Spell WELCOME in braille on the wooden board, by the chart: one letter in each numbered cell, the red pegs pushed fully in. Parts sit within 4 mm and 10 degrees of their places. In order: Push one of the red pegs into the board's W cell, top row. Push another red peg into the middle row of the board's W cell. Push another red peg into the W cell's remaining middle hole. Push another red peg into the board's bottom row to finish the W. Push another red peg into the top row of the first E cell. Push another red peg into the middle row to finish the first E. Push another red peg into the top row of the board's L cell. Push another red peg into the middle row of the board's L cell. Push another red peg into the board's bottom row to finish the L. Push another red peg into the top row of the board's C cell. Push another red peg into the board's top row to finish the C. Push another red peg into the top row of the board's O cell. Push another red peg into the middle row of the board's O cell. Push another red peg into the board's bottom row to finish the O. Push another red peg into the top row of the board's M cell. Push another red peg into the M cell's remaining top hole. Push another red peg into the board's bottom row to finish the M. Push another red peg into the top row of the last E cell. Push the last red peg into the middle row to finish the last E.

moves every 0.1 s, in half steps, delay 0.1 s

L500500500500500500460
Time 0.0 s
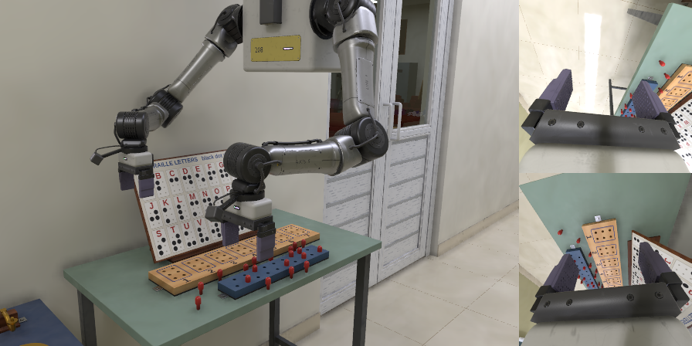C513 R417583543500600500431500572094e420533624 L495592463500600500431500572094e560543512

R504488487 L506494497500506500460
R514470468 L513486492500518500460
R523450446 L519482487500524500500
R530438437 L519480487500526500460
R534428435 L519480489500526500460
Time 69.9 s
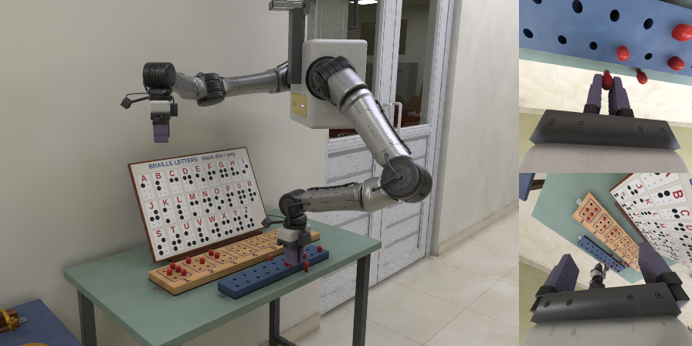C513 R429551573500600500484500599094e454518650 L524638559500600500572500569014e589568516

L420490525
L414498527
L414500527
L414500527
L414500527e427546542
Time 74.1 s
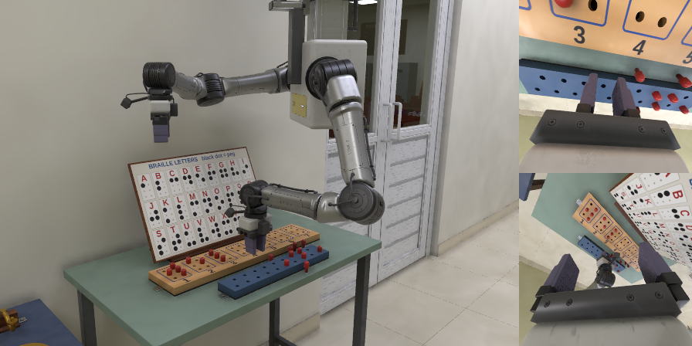C513 R429551573500600500484500599094e454518650 L503637571500600500572500569026e572584527

L597502490
L580506492
L557510494
L530514497
L513516499
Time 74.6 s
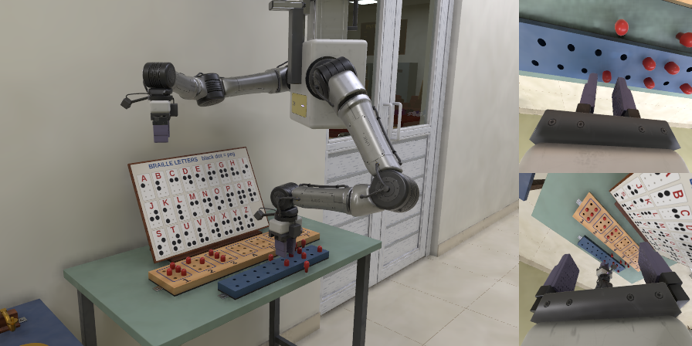C513 R429551573500600500484500599094e454518650 L522639569500600500572500569026e587575523

L503512500
hold
hold
hold
L499514499
L499528499
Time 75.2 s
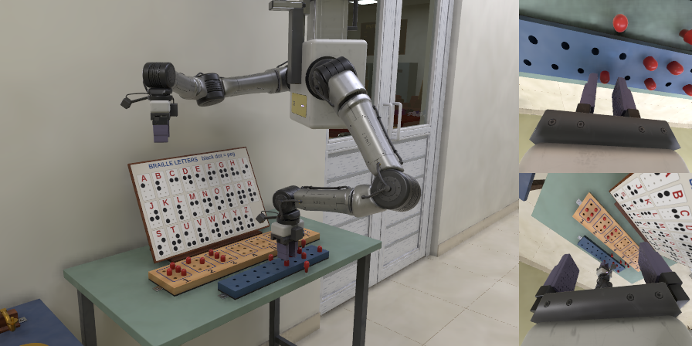C513 R429551573500600500484500599094e454518650 L522641569500600500572500569026e587576523

L500530500
L500522500
hold
L500504500
hold
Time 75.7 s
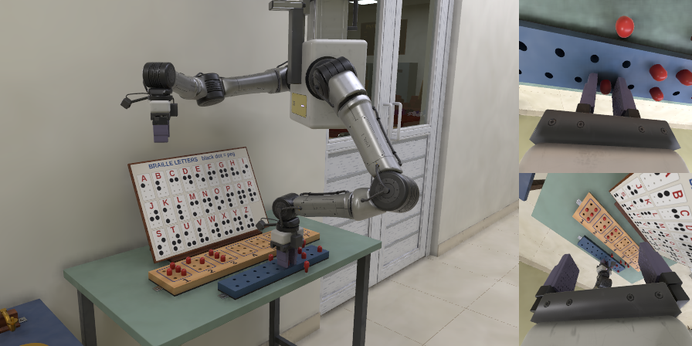C513 R429551573500600500484500599094e454518650 L522646569500600500572500569026e587577525

L500500500500500500474
hold
hold
hold
hold
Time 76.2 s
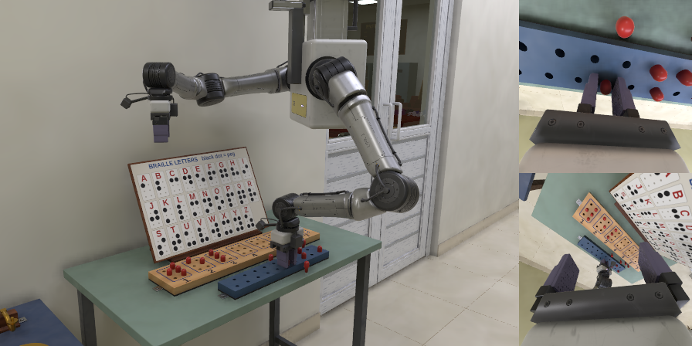C513 R429551573500600500484500599094e454518650 L522647569500600500572500569020e587577525

hold
hold
hold
L501488501
L500464500
L493448504
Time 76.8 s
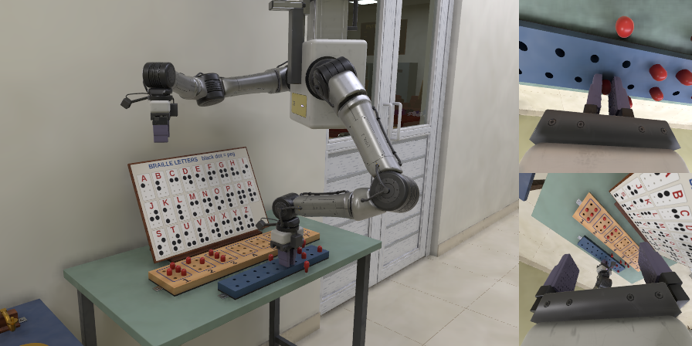C513 R429551573500600500484500599094e454518650 L522646569500600500572500569014e587577524

L481448515
L460462531
L441482545
L428496555
L425500557
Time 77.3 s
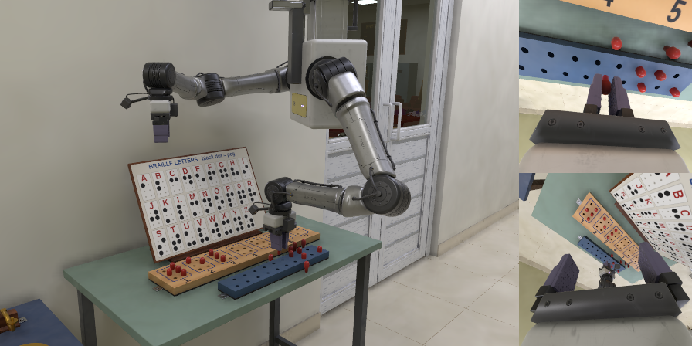C513 R429551573500600500484500599094e454518650 L514635574500600500572500569014e580581527

L425500557
L427500556
L425500555
L425500557
L427502556
